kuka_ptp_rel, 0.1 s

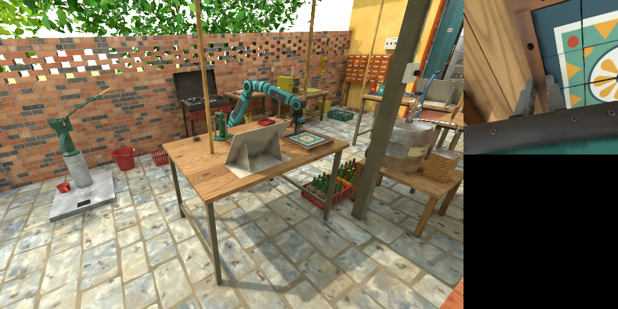R joints 88 27 77 0 76 99, 84 -860 50, 0 0 -100, -12 -99 0, 19. Base. Camera -1317 -1858 697, 53 72 -45, 79 -61 -5

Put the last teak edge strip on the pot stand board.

PTP_REL {A1 0.01, A2 -0.05, A3 0.18, A4 0.00, A5 -0.13, A6 -0.01}
GRIP(9.8)
